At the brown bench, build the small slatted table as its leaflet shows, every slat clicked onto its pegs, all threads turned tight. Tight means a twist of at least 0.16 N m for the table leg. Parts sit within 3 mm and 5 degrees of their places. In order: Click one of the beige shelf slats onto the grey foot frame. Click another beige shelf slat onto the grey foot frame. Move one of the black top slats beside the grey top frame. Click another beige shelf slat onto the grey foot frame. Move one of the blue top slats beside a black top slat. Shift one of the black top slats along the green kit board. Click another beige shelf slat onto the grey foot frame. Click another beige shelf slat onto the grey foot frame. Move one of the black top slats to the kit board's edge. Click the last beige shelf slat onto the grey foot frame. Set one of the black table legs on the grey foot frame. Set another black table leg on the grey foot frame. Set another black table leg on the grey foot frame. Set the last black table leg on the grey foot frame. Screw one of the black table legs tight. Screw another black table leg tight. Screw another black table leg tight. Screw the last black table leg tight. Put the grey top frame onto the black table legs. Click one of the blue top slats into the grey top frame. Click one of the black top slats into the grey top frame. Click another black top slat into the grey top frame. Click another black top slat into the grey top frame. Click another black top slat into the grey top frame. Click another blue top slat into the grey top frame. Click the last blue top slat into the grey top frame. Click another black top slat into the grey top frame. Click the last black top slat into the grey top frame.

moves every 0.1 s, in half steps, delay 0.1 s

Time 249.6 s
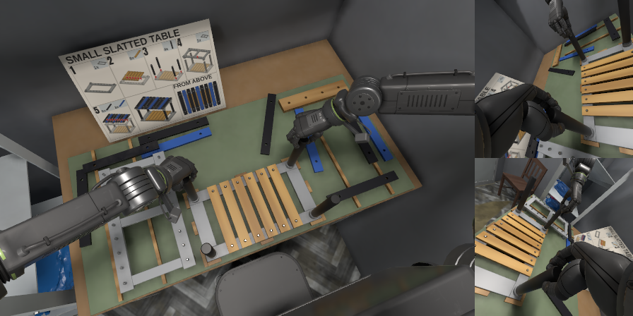C567 R542662325501600500400501496018t513522604i521552605m506553605r492534549l482533544e626586301 L467661298499600499441499419018t512477604i520446606m505447605r492466549l482467545e411580230

R501500498500592500500e527540484 L503498499501594498500
R502500501500606500500 L503498497499608497500
R502500501504624501500 L502498494499622497500t501481494r500499499l500499499
R503498503504638501500t504517495i498488496r500501499l500501499 L503498492497636497500
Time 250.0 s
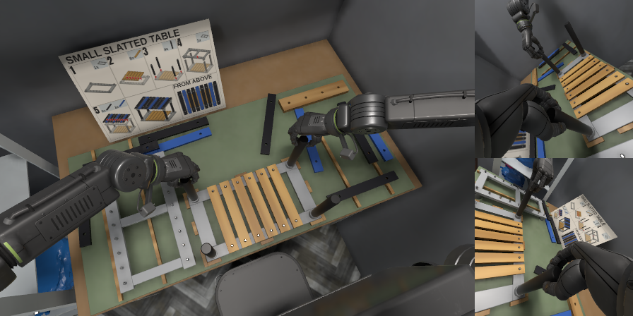C567 R542662324501600499411502546018t512522604i520552605m505553605r492534548l482534543e630590299 L467661298498600500409498459017t514477604i521446606m505447605r492466548l482466544e411587232

R503498503506642502500e434528546 L503498492497640497500e548530592
R502498501504634499500 L502498494497634497500e557508595
R499498497503622499500 L502498494497622497500
R501498498503600499500e362396558 L500498494498600499500e561464579
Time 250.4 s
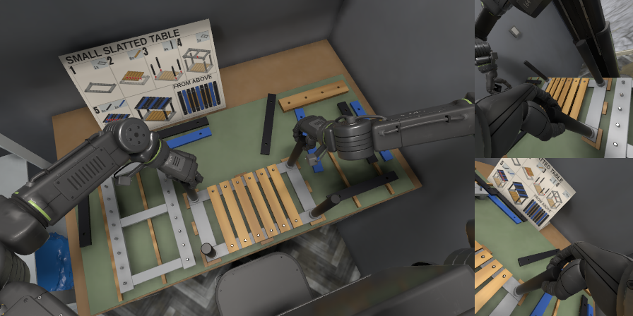C567 R542662325500600499469501595018t514522604i520552605m505552605r492535547l482535543e623595304 L467662298499600500406499534017t512477604i521447606m505447605r492465547l481465543e417593245

R503498499503566499500e390396539 L500498494500564500500
R504496499503534497500 L499496496500532500500
L499498496
Rt502517495i498490496m499493497r499501499
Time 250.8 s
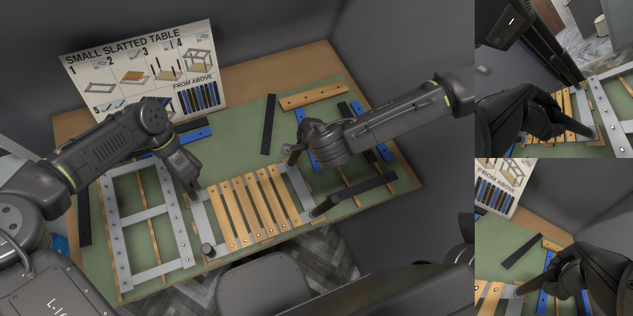C567 R542662325499600500513500599018t513521604i520551605m505552605r492535547l482535543e606582312 L467661297500600500430500571017t512478604i520448606m505448605r492465547l481465543e425588255

Rt501512497i499492497m500495498
Ri499493497 Lt502482495i498510497m500508497r500499499
R501496496500496500500t500505499i499497499m500498499 L500496494499496502500t501492499i499504499m500503499r500499500
R501494496500494500500t500501500i499500500m499500500r501499501e499488497 L500494494501494503500t500501500i500499500m500499500r500501500
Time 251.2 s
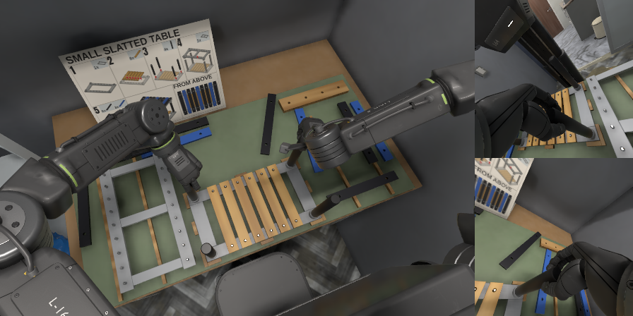C567 R543662325500600500514500599018t513521604i520551605m506552605r491536547l482535542e605581312 L467661297500600500431500572018t512478605i520447606m505448605r492464547l481465543e425588255

R501494496500492500500t500499500i500501500m500501500e499486497 L501496492502492501500t500501500r500501500
R501496496501488498500t500499500i500502500m500502500e499486497 L500496494502488501500t500501500i500498500m500498500
R499498496500456500500t500498500i500502500m500503500 L499498496500456500500t501501500i500498500m500498500e481494476
R499500496500416500500i500502500m500503500e581516470 L501498498500414500500t501502500i500496500m500497500
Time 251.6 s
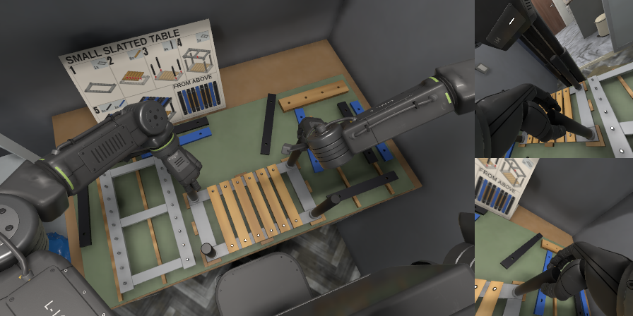C567 R543661325501600500509500600023t513519604i520554605m505554605r492535548l482535543e605579311 L467661297499600500427499569023t511481605i520446606m505446606r492465547l481465543e424588254

R499500496499382502500i500502500e625548449 L503498499500380500500e446504421
R501498496500366500500t500501500i500504500m500502500r499500503l500499501e636566437 L503496499502364501500i500497500m500497500r500500501l500500501
R502498494500360500500t500502500m500502500r500499503l500498504e617564436 L503498499503360499500t500499500r500501503l500501503
R503496497501362503500r500499506l500499503e573536452 L500498500503362499500t501498500l500501502e460488417
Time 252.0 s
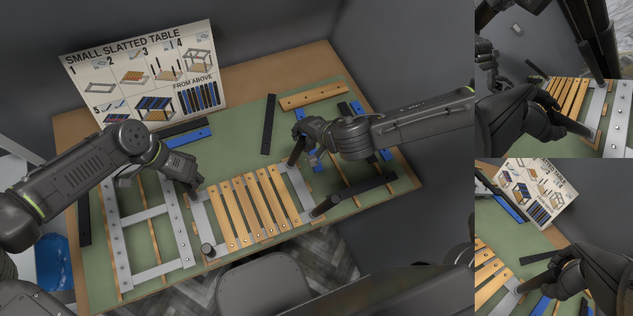C567 R542661324502600498448502585027t513518605i520557605m505557605r492535549l482534543e621584305 L467661297498600500401498511028t512482605i520442606m505442606r492465548l481465543e417587244

R500496500501374504500 L499498502503374497500r500501505l501502504e468488429
R497496501502392507500l501500501e506482494 L499498502503390497500r500500504l500500503
R497494503502406505500e494500504 L502496501503406497500r500500503e497458478
R497496501501412503500l500500501e493528508 L503496497501412498500r500500502l500500501e497478484
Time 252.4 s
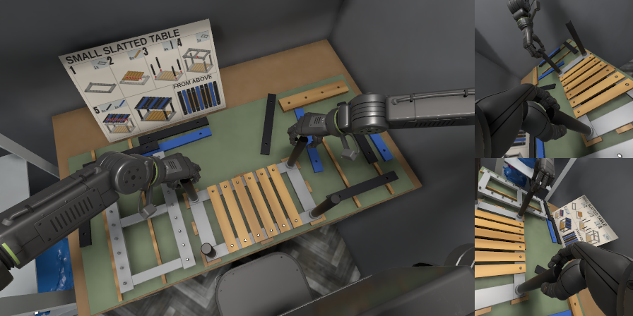C567 R542661324502600499405502531027t513519605i520559605m505559605r492534554l482533546e629586299 L466661298498600500417498444027t513481605i520441606m505441606r492466553l482466548e411584232

R500498500499408502500r500500501l500500501 L508496496499412497500r500500502l501501502e486530474
R499496496499404504500l500500501 L504496499501406498500
R498498493499394504500l500500501 L497498501504394499500
R498498493499380502500l500500501 L493496502506378500500
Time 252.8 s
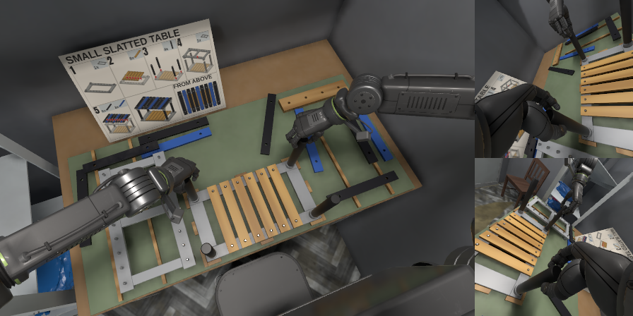C567 R543661325501600500402501480027t513519605i520559605m505559605r492534555l482533547e627591301 L468661297499600498454497411027t513481605i520441606m505441606r492466555l482467550e410585228

R500498494499368502500l500500501e416516550 L495496502504366501500e517548553
R499498496499362502500l500500502e402506554 L497496503504360499500e534524587
R501498496497360501500e383478553 L502498501502358501500e566462628
R501498496500358500500e365444549 L503500499502358501500e609390657
